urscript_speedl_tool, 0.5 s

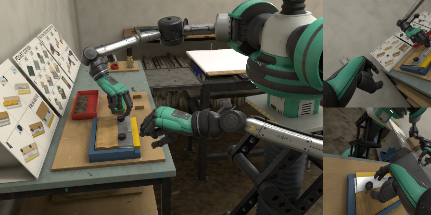R -158 466 1050, 0 100 -2, 88 -1 -47, 38, tips 14 21 124, 24 73 126, 6 73 125, -10 41 66, -22 39 59. L -36 385 701, -60 77 22, 73 64 -26, 13, tips 15 -27 125, 15 -67 125, 7 -43 74, -10 -41 65, -21 -39 59. Base. Camera 559, -1 40 92, 100 1 0

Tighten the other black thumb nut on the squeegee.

speedl(in_tool([0.011, -0.008, 0.043, 0.01, 0.01, -0.81]), a=5) # right
rq_move(190) # right
set_thumb([0.001, 0.014, 0.001]) # right
set_index([0.001, -0.019, 0.000]) # right
set_middle([-0.001, -0.015, 0.001]) # right
set_ring([0.000, -0.002, 0.000]) # right
set_little([0.000, -0.002, 0.000]) # right
speedl(in_tool([0.000, 0.000, 0.000, 0.00, 0.00, 0.00]), a=5) # left
rq_move(221) # left
set_thumb([0.000, 0.000, 0.000]) # left
set_index([0.000, 0.000, 0.000]) # left
set_middle([0.000, 0.000, 0.000]) # left
set_ring([0.000, 0.000, 0.000]) # left
set_little([0.000, 0.000, 0.000]) # left
set_base([0.000, 0.000, 0.000])
